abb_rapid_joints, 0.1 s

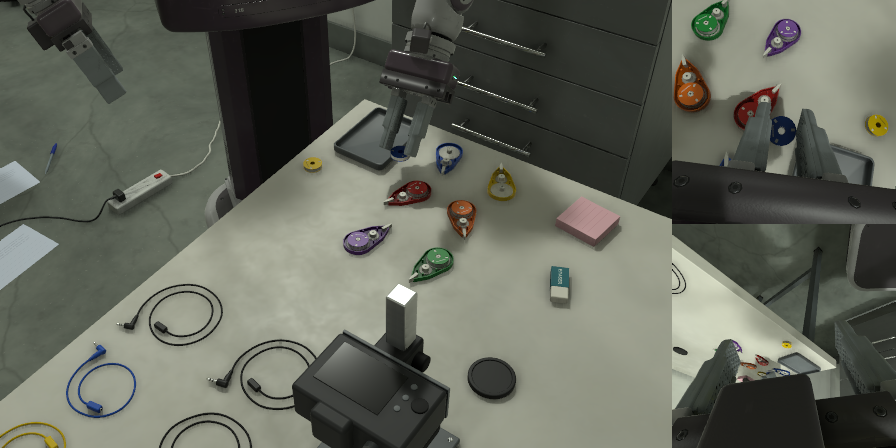R joints 41 15 1 126 36 48 20, 352 -312 170, 24 37 -90, -97 1 -26, 94. L joints -5 22 35 106 123 31 21, 490 50 62, 48 -48 -73, -71 -70 -1, 27. Torso joints 605. Camera 1347 -279 777, -70 19 -69, 30 95 -4
T_ROB_R: MoveAbsJ [40.9,15.3,0.9,125.9,36.4,47.8,19.7], vmax, fine, tool0;
T_ROB_R: g_MoveTo 94.0;
T_ROB_L: MoveAbsJ [-5.4,21.7,34.7,106.4,123.3,31.3,20.6], vmax, fine, tool0;
T_ROB_L: g_MoveTo 26.7;
Set_torso [605.1];

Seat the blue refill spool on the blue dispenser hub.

T_ROB_R: MoveAbsJ [40.9,15.3,0.9,126.0,36.4,47.7,19.7], vmax, fine, tool0;
T_ROB_L: MoveAbsJ [3.5,21.4,36.1,108.6,116.9,34.9,17.7], vmax, fine, tool0;
T_ROB_L: g_MoveTo 0.6;
